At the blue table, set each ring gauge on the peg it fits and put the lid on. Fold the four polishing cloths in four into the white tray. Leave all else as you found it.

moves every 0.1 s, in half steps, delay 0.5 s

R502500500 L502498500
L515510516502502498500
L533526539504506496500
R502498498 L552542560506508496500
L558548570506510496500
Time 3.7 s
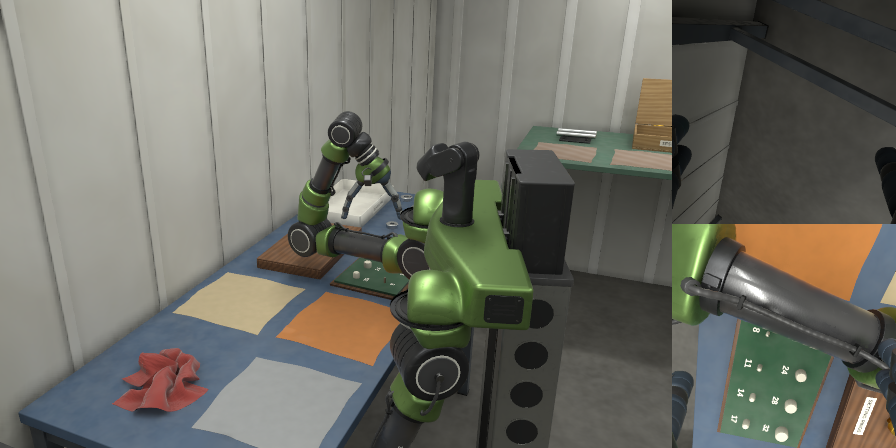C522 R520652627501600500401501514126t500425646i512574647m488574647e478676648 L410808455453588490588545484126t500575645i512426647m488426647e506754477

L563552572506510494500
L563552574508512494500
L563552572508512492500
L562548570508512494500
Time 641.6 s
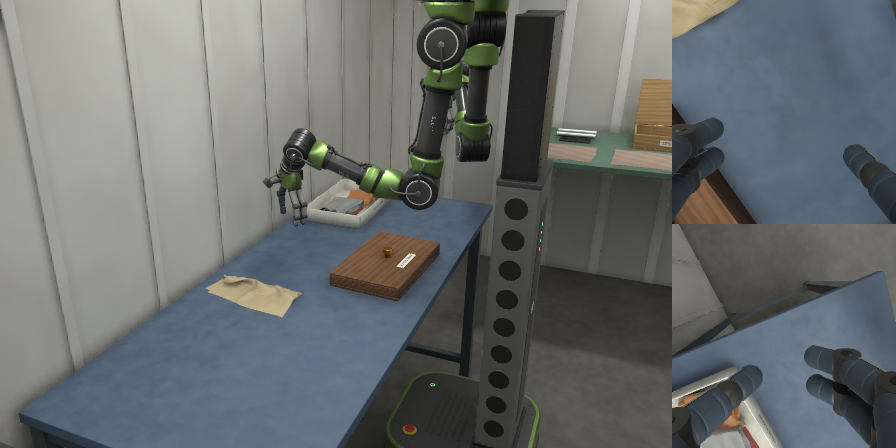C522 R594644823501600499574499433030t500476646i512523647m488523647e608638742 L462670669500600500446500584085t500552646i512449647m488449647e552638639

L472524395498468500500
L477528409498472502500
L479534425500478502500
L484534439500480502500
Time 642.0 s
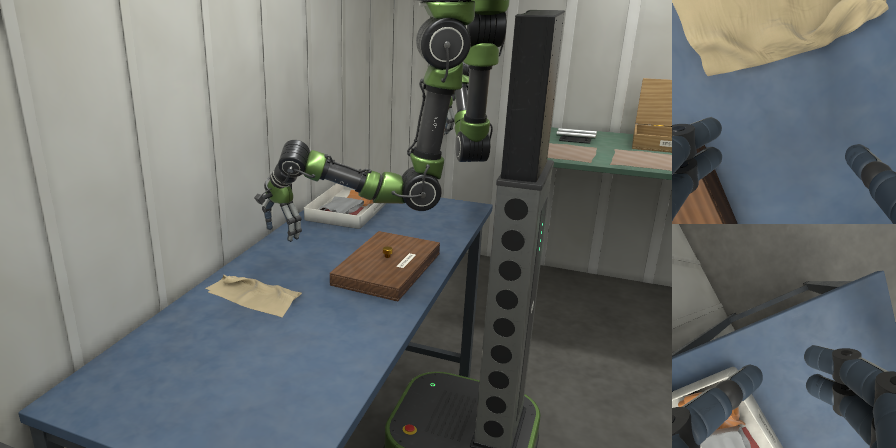C522 R594644823501600499574499433030t500476646i512523647m488523647e608638742 L456673648500600500429500570088t500553646i512448647m488448647e552638637

L489524460
L495512480498494500500
hold
hold
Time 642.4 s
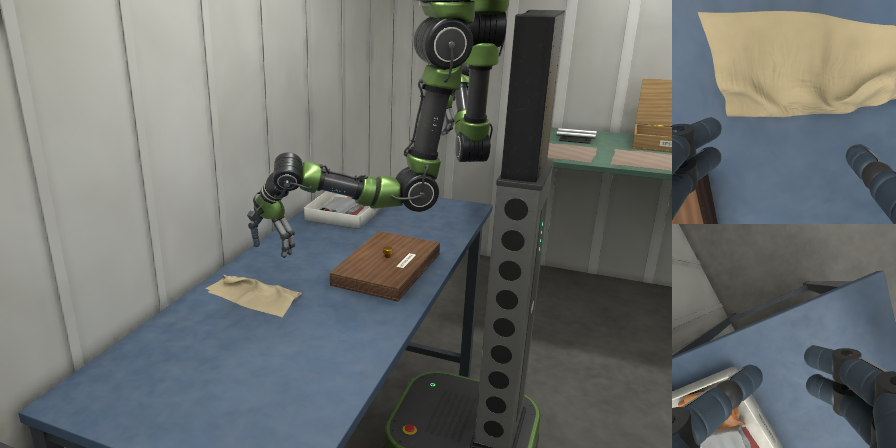C522 R594644823501600499574499433030t500476646i512523647m488523647e608638742 L451677630500600500417500555089t500554646i512448647m488447647e549637635

hold
hold
hold
L502498502
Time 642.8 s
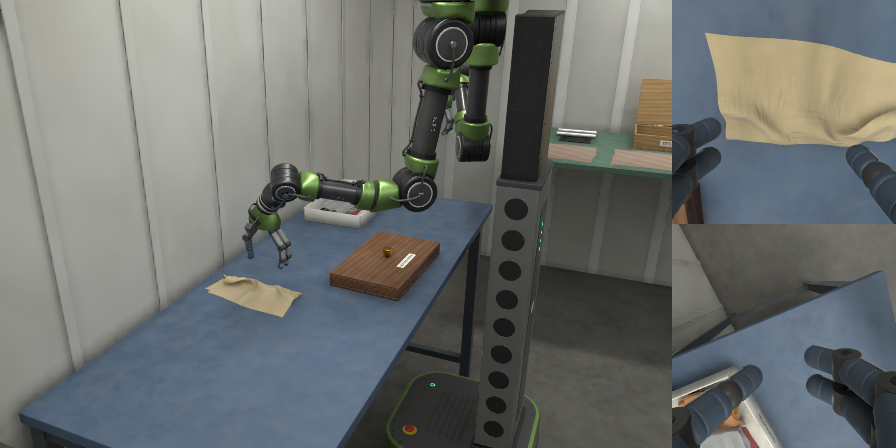C522 R594644823501600499574499433030t500476646i512523647m488523647e608638742 L449681623500600500413500550089t500554646i512448647m488447647e548637633

hold
hold
hold
L500512504
L498526510500498500500t500495500i500503500m500503500
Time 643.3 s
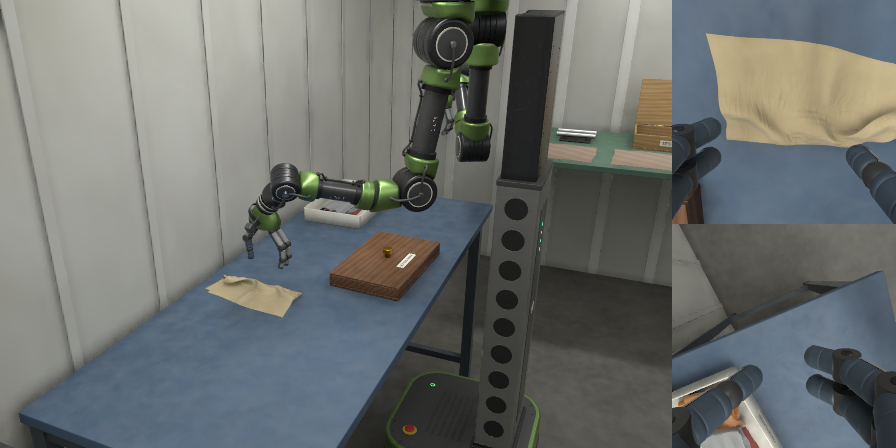C522 R594644823501600499574499433030t500476646i512523647m488523647e608638742 L449681623500600500413500550089t500554646i512448647m488447647e547637633

L496538514t500497500
L496538514500498500500t500496500i500503500
L494538514500498500500t500489500i500509500m500509500
L496536514t500495500i500504500m500504500
L496538514500498500500t500497500i500504500m500504500
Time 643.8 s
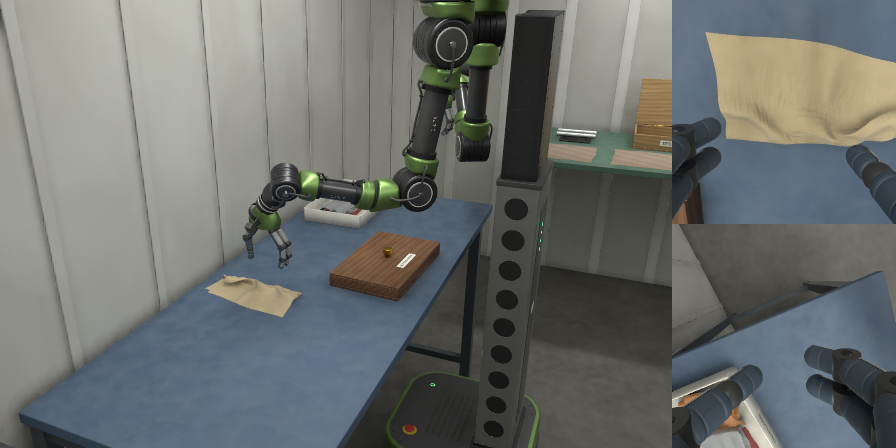C522 R594644823501600499574499433030t500476646i512523647m488523647e608638742 L449682624500600500413500550089t500554646i512448647m488447647e548637633

L497538516t500496500i500504500m500503500
L496538514500498500500t500488499i500509500m500509500
L496536514t500498500i500501500m500501500
L498536510t500495499i500505499m500506499
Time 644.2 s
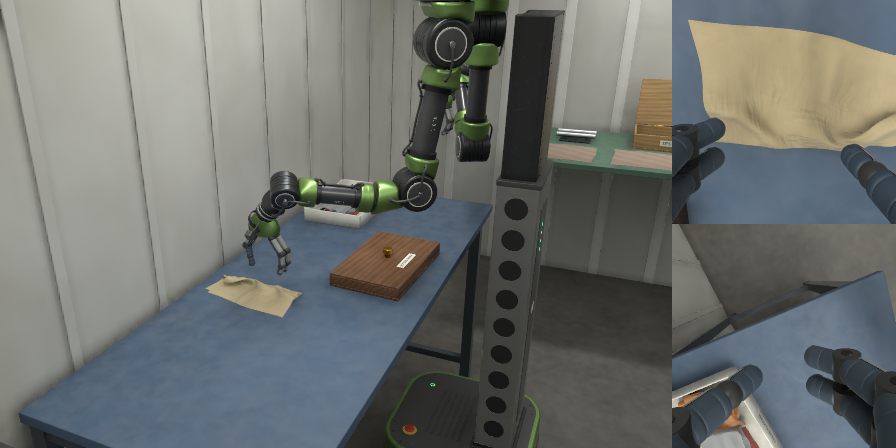C522 R594644823501600499574499433030t500476646i512523647m488523647e608638742 L448688626501600500413501549079t500548646i512452647m488451647e548637634

L498534508t500505501i500498500m500499500
L500534504t500504500i500499500
L500530502
L502526500
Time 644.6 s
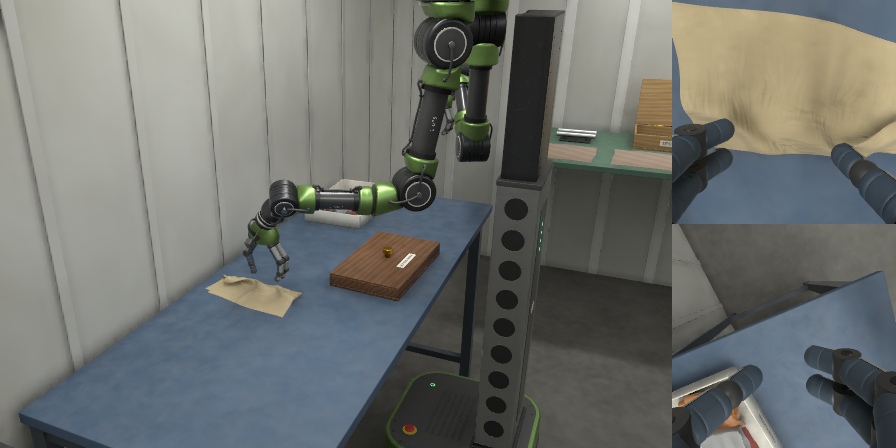C522 R594644823501600499574499433030t500476646i512523647m488523647e608638742 L447695629501600500412501548065t500540646i512458647m488457647e547637634

L502522500
L502516500
L502514500
hold
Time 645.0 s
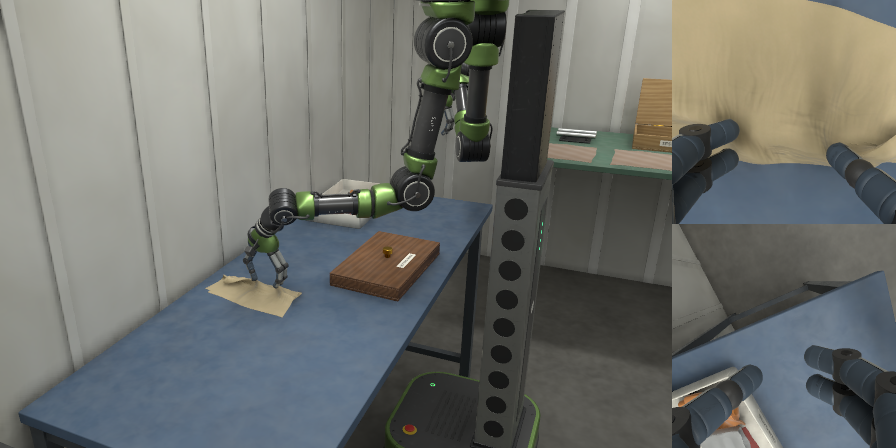C522 R594644823501600499574499433030t500476646i512523647m488523647e608638742 L446701631501600500412501547063t500540646i512460647m488460647e546637634

hold
hold
Lm500501500
hold
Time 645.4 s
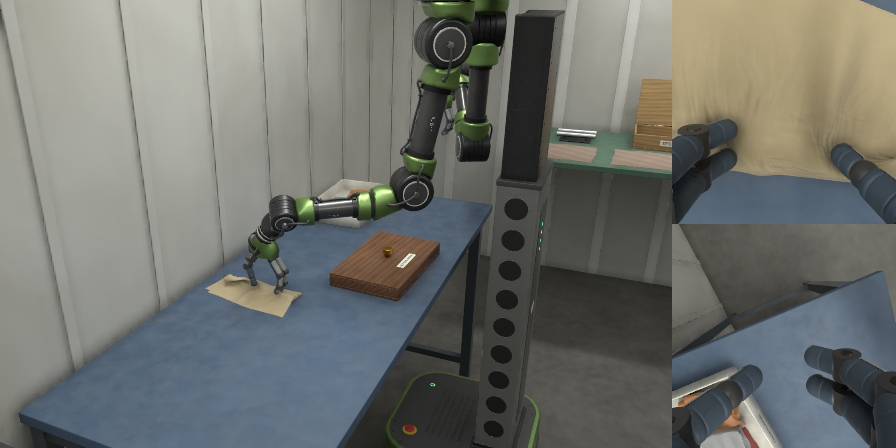C522 R594644823501600499574499433030t500476646i512523647m488523647e608638742 L446706631501600500412501547066t500542645i512459647m488459647e546637634

hold
L508504496
L516504493t500500501
L522504491
L526504489
L526506489t500498500
L526506489
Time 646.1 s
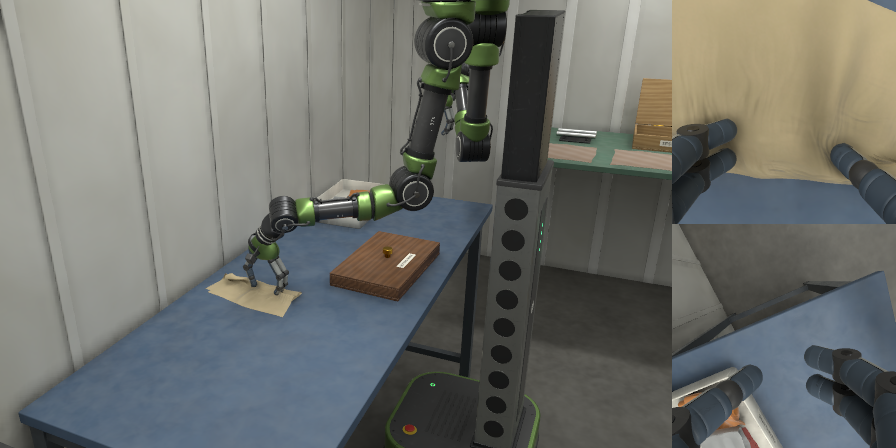C522 R594644823501600499574498433030t500476646i512523647m488523647e608638742 L446706631501600500412501547066t500542645i512459647m488459647e546637634

L526506489t500497500
L526506489m500499500
L526506489
L524506489i500499500
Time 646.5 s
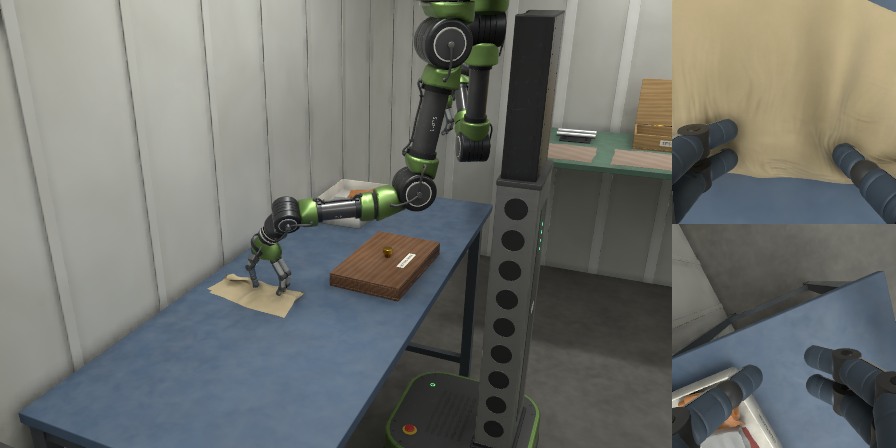C522 R594644823501600499574498433030t500476646i512523647m488523647e608638742 L448706630500600500412500547067t500544646i512459647m488460647e548637635

Lm500498500
L512506496t500498500
hold
Lt500497500i500498500
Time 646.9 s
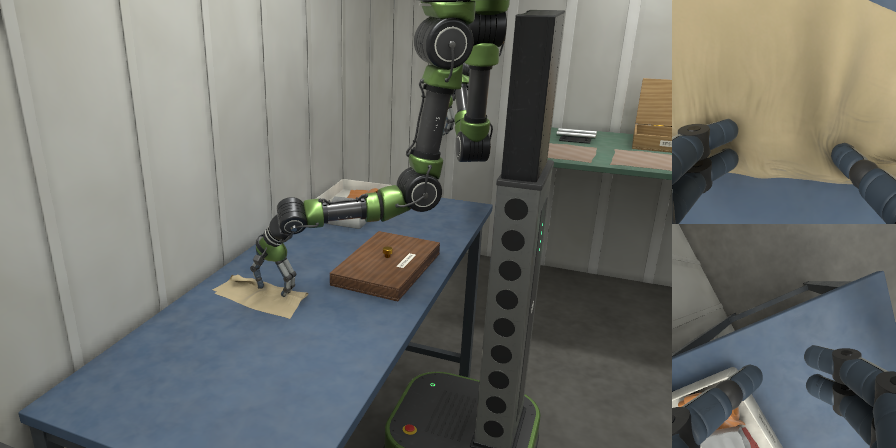C522 R594644823501600499574498433030t500476646i512523647m488523647e608638742 L452706629500600500412500547066t500543646i512460647m488460647e551638635

hold
hold
hold
B499501500
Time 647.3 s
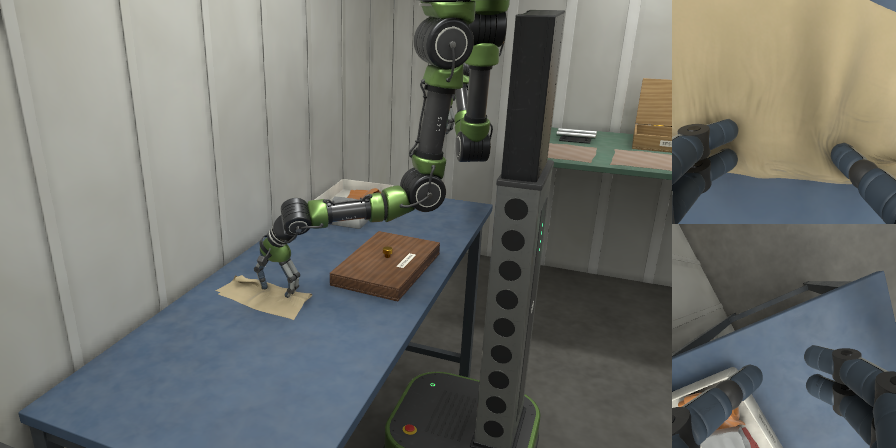C522 R594644823501600499574498433030t500476646i512523647m488523647e608638742 L454706628500600500412500547066t500542646i512460646m488459646e553638635

B497502500
Lt500499500 B496503500
B495503500
B494503500
B493504500
B493505500
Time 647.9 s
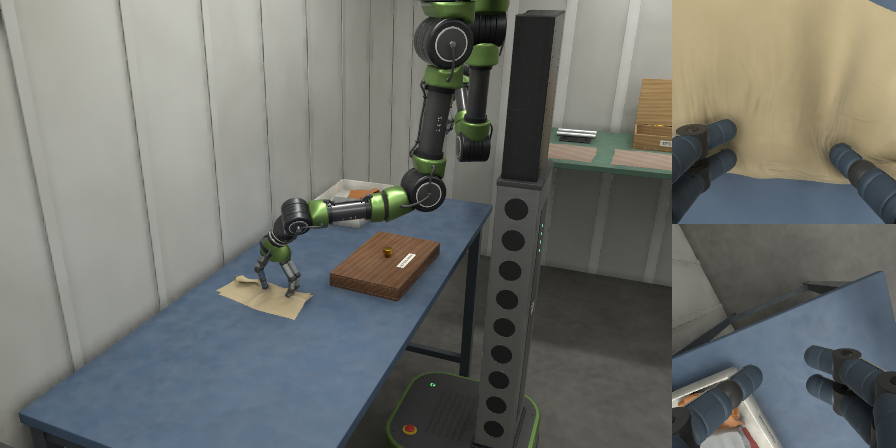C522 R594644823501600499574498433030t500476646i512523647m488523647e608638742 L454706627500600500412500547065t500541646i512459646m488459646e554638635

Li500500501 B492505500
L504504496m500499501 B492505500
Lt500499500 B491506500
Lt500500499 B491506500
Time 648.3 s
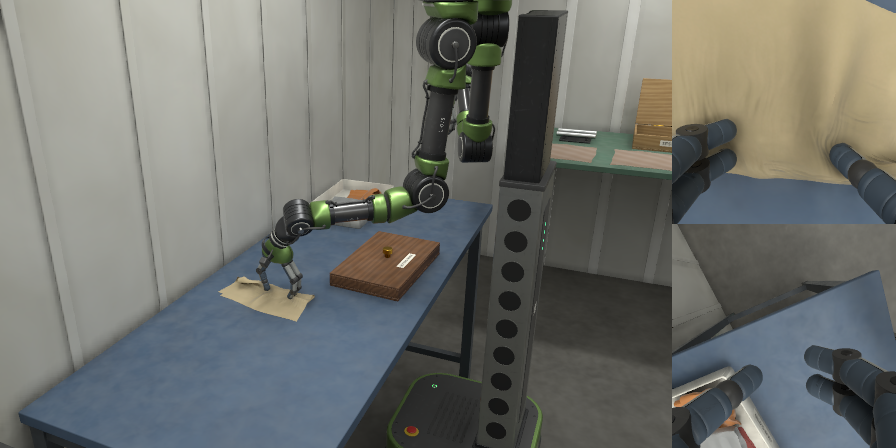C522 R596644821501600499574499433030t500476646i512523647m488523647e610638740 L456706625500600500412500547066t500542645i512459646m488459646e555638633

B490506500
Lt500501500 B491506500
Li500498500m500499500 B491506500
B491506500
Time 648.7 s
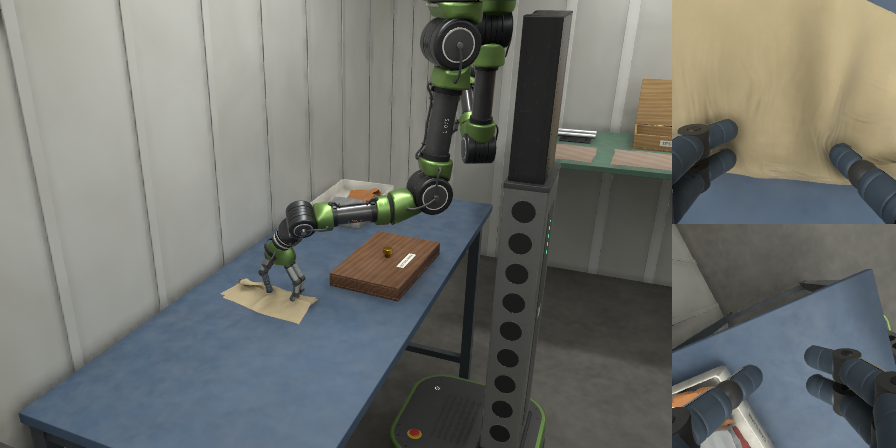C522 R598644817501600499574498433030t500476646i512523647m488523647e612638737 L458706622500600500412501547065t500541645i512460647m488459647e557638630

B492505500
Li500498500 B492505500
B493504500
B493504500
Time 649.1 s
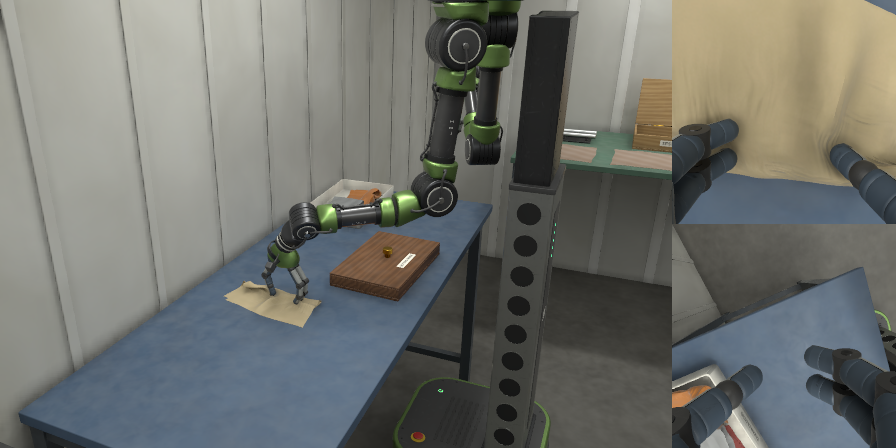C522 R600644813501600499574499433030t500476646i512523647m488523647e614638733 L461706618501600499412501547065t500542645i512460647m488459647e559638626

Lt500499501 B495504500
B496503500
Lm500499500 B497502500
B497501500
